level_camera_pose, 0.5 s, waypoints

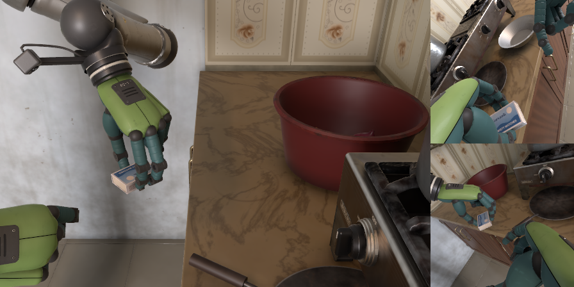R -213 329 390, -28 56 78, 96 13 25, 51, tips 15 2 125, 15 92 125, 6 44 74, -10 40 66, -22 39 60. L -115 355 526, 1 100 -1, -70 1 72, 35, tips 15 -20 124, 24 -69 126, 6 -70 125, -10 -42 56, -22 -42 51. Camera 547, 0 50 87, 100 0 0
R447582348472556578596513525051t500500500i500500500m500500500r500500500l500500500 L471589382501600499430501572035t500500500i500500500m500500500r500500500l500500500

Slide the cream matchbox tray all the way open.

R446585348465536586594510533050t500499500r500500499 L456584376501600499463501593020t501491498i499505499m500503499
